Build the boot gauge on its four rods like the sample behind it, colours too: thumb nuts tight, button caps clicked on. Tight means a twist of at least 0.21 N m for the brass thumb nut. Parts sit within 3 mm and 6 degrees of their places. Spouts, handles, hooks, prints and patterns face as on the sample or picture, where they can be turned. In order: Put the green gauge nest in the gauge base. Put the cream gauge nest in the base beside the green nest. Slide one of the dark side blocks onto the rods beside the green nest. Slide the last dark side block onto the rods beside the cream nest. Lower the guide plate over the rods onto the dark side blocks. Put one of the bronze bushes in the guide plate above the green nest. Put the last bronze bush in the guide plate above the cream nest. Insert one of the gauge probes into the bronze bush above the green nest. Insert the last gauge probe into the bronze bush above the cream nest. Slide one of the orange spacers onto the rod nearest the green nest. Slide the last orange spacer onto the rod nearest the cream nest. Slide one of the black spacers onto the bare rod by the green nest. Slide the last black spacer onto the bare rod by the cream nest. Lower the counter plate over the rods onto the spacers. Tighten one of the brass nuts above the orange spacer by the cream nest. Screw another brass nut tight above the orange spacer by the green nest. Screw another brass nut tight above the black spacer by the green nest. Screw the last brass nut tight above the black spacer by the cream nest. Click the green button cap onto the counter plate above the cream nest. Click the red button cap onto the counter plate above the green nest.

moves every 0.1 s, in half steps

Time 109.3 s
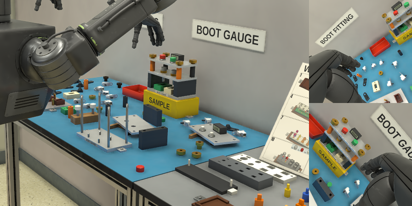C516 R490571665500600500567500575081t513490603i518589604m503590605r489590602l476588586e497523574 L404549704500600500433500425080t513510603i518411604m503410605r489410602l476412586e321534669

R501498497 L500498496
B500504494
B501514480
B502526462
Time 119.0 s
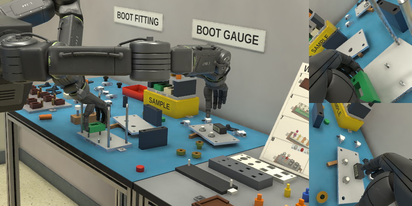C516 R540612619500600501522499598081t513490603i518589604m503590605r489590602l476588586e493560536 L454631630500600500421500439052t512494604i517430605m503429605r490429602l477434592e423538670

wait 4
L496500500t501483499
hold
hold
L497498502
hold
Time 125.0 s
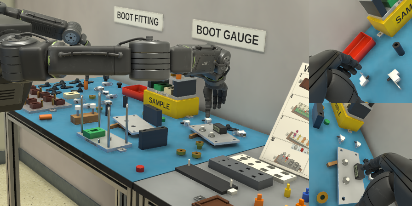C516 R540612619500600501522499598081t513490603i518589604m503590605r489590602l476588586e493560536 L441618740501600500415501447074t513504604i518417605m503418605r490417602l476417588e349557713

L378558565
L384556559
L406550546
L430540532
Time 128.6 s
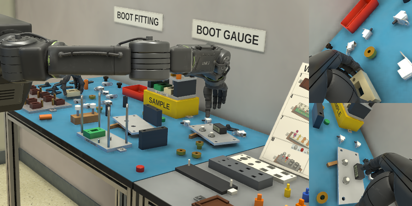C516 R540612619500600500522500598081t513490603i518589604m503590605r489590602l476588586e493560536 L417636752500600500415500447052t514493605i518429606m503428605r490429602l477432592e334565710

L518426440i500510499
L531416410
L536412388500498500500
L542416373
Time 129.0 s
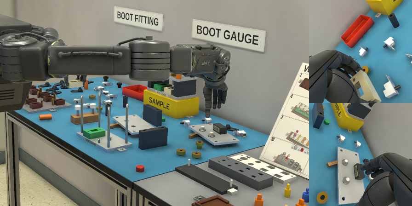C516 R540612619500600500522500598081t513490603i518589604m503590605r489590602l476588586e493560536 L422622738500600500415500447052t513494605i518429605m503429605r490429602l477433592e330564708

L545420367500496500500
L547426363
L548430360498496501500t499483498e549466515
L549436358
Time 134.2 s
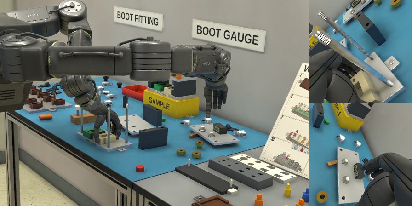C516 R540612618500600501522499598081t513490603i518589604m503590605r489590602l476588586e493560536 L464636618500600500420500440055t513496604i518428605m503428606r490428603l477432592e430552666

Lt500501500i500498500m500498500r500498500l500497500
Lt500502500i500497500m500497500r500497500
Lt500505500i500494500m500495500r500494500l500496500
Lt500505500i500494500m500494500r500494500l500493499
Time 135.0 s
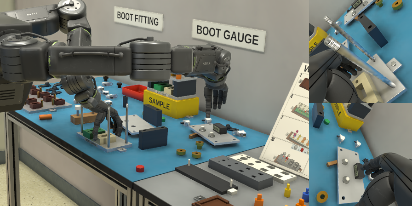C516 R540612618500600501522499598081t513490603i518589604m503590605r489590602l476588586e493560536 L464633619499600500420500440068t513502604i518421605m503420606r490420602l477421590e429551667

L531446556503500501500t500496500i500503500m500502500r500502500l500503501e471440529
L549450587503502501500t500490500i500508500m500508500r500508500l500510502e460428535
L560456606505502501500t500487500i500512500m500511500r500512500l500512501e457440541
L566464616504504502500t500487500i500512500m500512500r500512500e456464551
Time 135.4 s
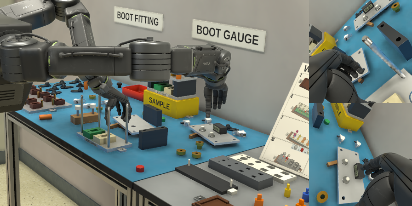C516 R540612618500600501522499598081t513490603i518589604m503590605r489590602l476588586e493560536 L472625632499600502420500441049t513491604i518430605m503429606r490430602l478433593e424541673

L569470622505504501500t500498500i500501500m500501500r500505500l500501498e460482551
L570474623505504501500t500493500i500503500m500501500r500504500l499500499e465508555
L570478623505504501500t500498500i500503500m500504500e470536559
L570482623506504503500i500503500m500503500e474544555
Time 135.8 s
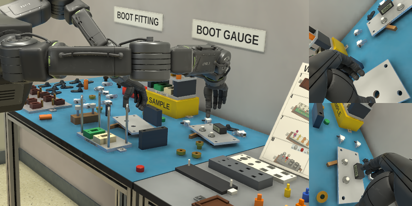C516 R540612618500600501522499598081t513490603i518589604m503590605r489590602l476588586e493560536 L484621652497600504418500443038t513485604i518435605m503434606r490435602l477434591e417541682

L570488626t500492499i500506499m500505499r500501500e483538538
L567492621505502501500t500499500i500501500m500501500
L561498612505502501500t500501500m500502500
L547506588
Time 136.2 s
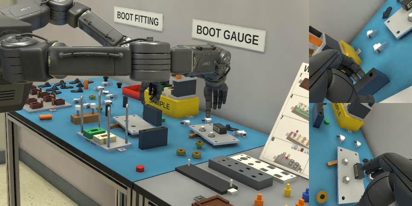C516 R540612619500600501522499598081t513490603i518589604m503590605r489590602l476588586e493560536 L495620670495600507417500444034t513483604i518437605m503436605r490435602l476434592e415546687

L534512561
L518512534
hold
hold
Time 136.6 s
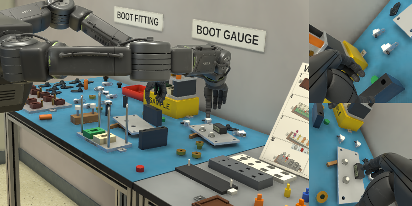C516 R540612619500600501522499598081t513490603i518589604m503590605r489590602l476588586e493560536 L499622678495600508417500444035t513485604i518436605m503437605r490435602l476434592e416550688

hold
hold
L497510499
L496522498500502500500
L496532498
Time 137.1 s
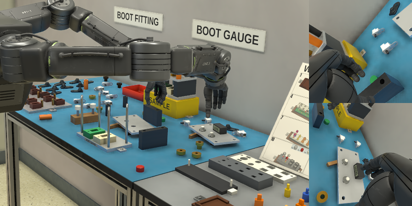C516 R540612618500600501522499598081t513490603i518589604m503590605r489590602l476588586e493560536 L499623678495600508417500444035t513485604i518436605m503437605r490435602l476434592e416551688

L497534499t500498500i500503500m500503500r500503500l500504500e505538504
L496530500t500496500i500505500m500505500r500505500l500506500
L497522502t500496500i500505500m500505500r500505500l500506500
Lt500496500i500505500m500505500r500505500l501506500
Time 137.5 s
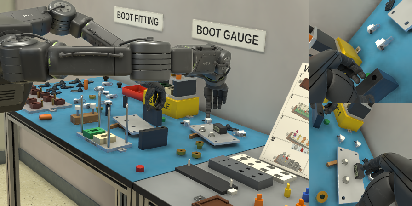C516 R540612618500600501522499598081t513490603i518589604m503590605r489590602l476588586e493560536 L499628678495600508417500445030t513482604i518440605m503440605r490439602l476438592e416555688

Lt500496500i500506500m500505500r500505500l501506500
L497500499i500506500m500505500r500505500l500505500
Lt500496500i500506500m500506500r500505500l500505500
Lt500496500i500506500m500506500r500505500l500505500
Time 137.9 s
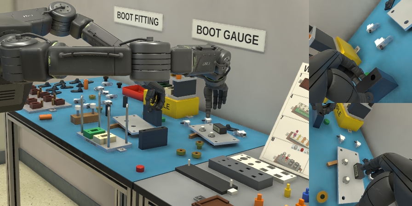C516 R540612618500600501522499598081t513490603i518589604m503590605r489590602l476588586e493560536 L499629678495600508417500445019t513478604i518447606m503446606r490446602l477446592e416556688

Lt500499500i500502500m500501500r500506500l500506500
Lt501490497i500505498m500502498r500506500l500504500
Lt502480493i499509496m500504497r500502499
Lt502475491i499511495m500505497r500504499
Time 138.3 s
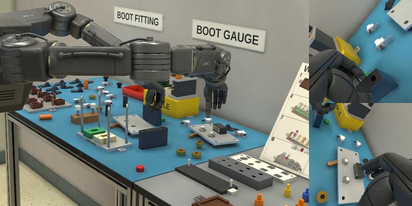C516 R540612618500600501522499598081t513490603i518589604m503590605r489590602l476588586e493560536 L499629678495600508417500445017t513478604i518449605m503448605r489449603l477451592e416556688

Lr500505498
Lt502477492i500513495m501507498r500504498l500501500
Lr501505498
L497496499
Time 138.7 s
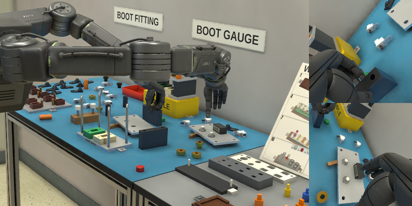C516 R540612619500600501522499598081t513490603i518589604m503590605r489590602l476588586e493560536 L499629678495600508417500445015t513477604i518448605m504448605r489448602l477452592e416556688

L497490499r501504499
L497478499
L495462499
L481440491500508500500
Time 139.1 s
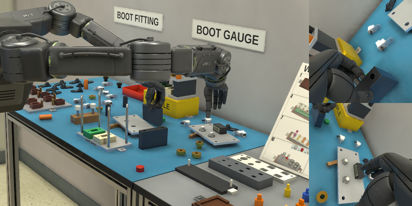C516 R541612619500600501522499598081t513490603i518589604m503590605r489590602l476588586e493560536 L499627678495600508417500445015t514477604i518448605m504448605r490449602l477452592e416555689

L463418477500518500500
L441402463498538501500e442436536
L422392451497556499500e422432546
L407394441497572499500t499477491e407436550
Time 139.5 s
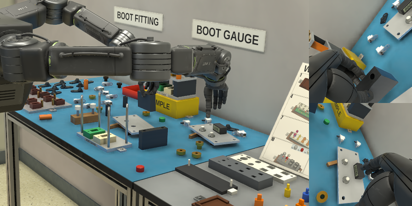C516 R541612618500600501522499598081t513490603i518589604m503590605r489590602l476588586e493560535 L492613673496600508408500460015t514477604i518448605m504448605r490449602l477452592e407545694

L401398435497582499500e399450550
L398406433497586499500e401462544
L397414431497588499500e404474538
L397422431498590501500e413484533
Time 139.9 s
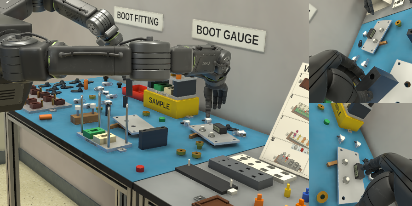C516 R540612619500600501522499598081t513490603i518589604m503590605r489590602l476588586e493560536 L476597662501600508400501506015t514476604i518448605m504448606r490449603l477452592e391538702

L397430431500590500500e424496529
L397440431500592500500e435506524
L397452431502590499500e446514523
L399480432502582499500e461526521
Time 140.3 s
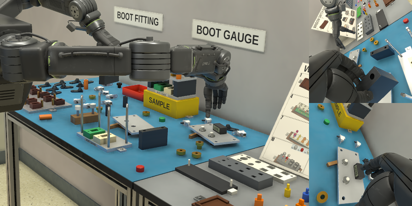C516 R540612619500600501522499598081t513490603i518589604m503590605r489590602l476588586e493560536 L459587651505600507416500554015t514476604i518448605m504448606r490449603l477452592e379537706

L408506438502570499500t499477492r500505498e475528517
L432532456500546500500e490528511
L461542474
L481534488
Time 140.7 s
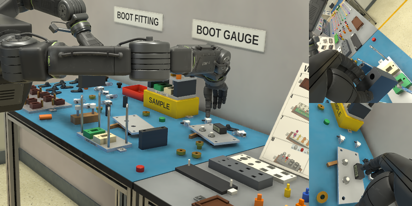C516 R540612619500600501522499598081t513490603i518589604m503590605r489590602l476588586e493560536 L448591643508599506436500577015t514477604i518448605m504448606r489449602l477452592e375541709

hold
hold
hold
L497498499
hold
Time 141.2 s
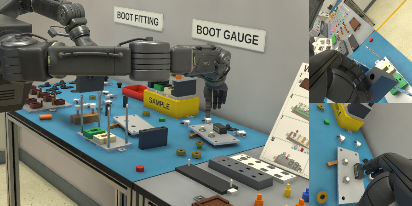C516 R540612619500600501522499598081t513490603i518589604m503590605r489590602l476588586e493560536 L447593642508600506437501578015t514477604i518448605m504448606r489449602l477452592e375542709

L499500498504506500500
L498504497511514498500
L498508497515518498500
L498508497
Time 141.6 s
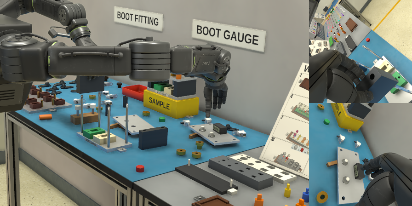C516 R540612619500600501522499598081t513490603i518589604m503590605r489590602l476588586e493560536 L447594642508599509441497581015t514477604i518448605m504448606r489449602l477452592e377542709

L499508498
L497508499
L497508499
L497510499
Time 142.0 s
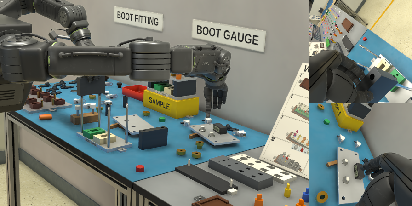C516 R540612619500600501522499598081t513490603i518589604m503590605r489590602l476588586e493560536 L447596642509599512444495582015t514477604i518448605m504448606r489449602l477452592e378543708

L497510499
L497510499
L497510499
L497510499t498477491i499513496r501505498
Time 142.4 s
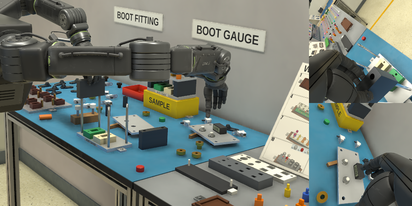C516 R540612619500600501522499598081t513490603i518589604m503590605r489590602l476588586e493560536 L447598642509599512444495582015t514477604i518448605m504448606r489449602l477452592e379544709

L497508499
hold
hold
hold
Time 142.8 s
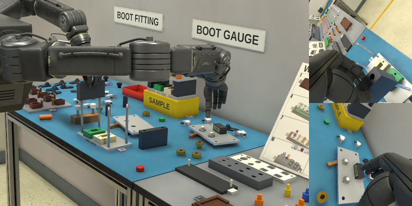C516 R540612619500600501522499598081t513490603i518589604m503590605r489590602l476588586e493560536 L447599642509599512444495582015t513477604i518448606m504448606r490449602l477452592e379544709

L497508499
L497520499
L497536499
L497548499e509520504
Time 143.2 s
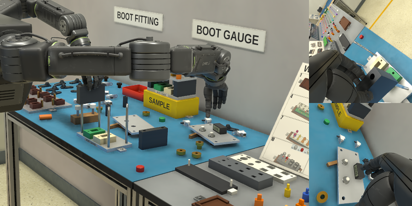C516 R540612619500600501522499598081t513490603i518589604m503590605r489590602l476588586e493560536 L447603642509599512444495582015t513476604i518448606m504448606r490449602l477452592e379546709

L497560499e514520501
L497570499
L497574499
L497576499
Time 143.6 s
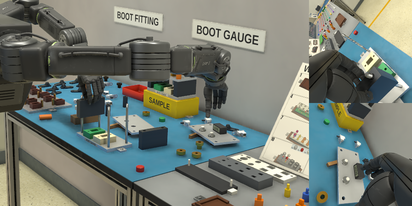C516 R540612619500600501522499598081t513490603i518589604m503590605r489590602l476588586e493560536 L447615642509599512444495582015t513476604i518448606m504448606r490449602l477452592e382550709

L497568499
L497558499
L497542499
L497530499t498483495i499510497m500505498r501504498
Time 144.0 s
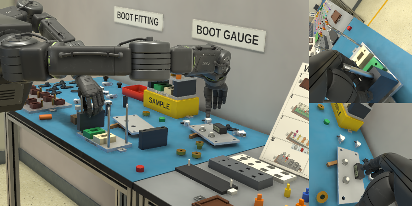C516 R540612619500600501522499598081t513490603i518589604m503590605r489590602l476588586e493560536 L447625642509599512444495582015t513476604i518448606m504448606r490449602l477452592e384556710

L497520499t499494498i500503499m500502499r500501500
L497512499t500501500i500499500m500499500r500499500
L497506499t500501500r500498500l500498500
Lt500501500i500498500m500498500r500498500l500497500
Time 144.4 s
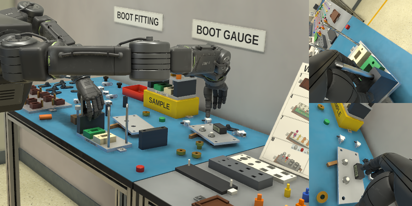C516 R540612619500600501522499598081t513490603i518589604m503590605r489590602l476588586e493560536 L447627642509599512444495582019t514479605i518447606m504447606r490448602l477451592e385558710

Lt500501500i500497500m500497500r500497500l500496500
Lt500504500i500493500m500493500r500493500l500493500
Lt499507500i500492500m500492500r500491500l499487500
L497498499t499505500
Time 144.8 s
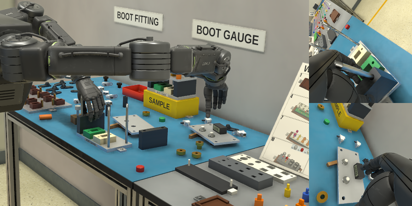C516 R540612619500600501522499598081t513490603i518589604m503590605r489590602l476588586e493560536 L447627642509599512444495582032t513484605i518440606m504440606r490440602l476441592e385558710

L497480499t499501500l500493500
L497456499t500498500l501497500
L503420498e489450497
L514392492t500501500i500499500m500498500r500498500l501498500e497436490
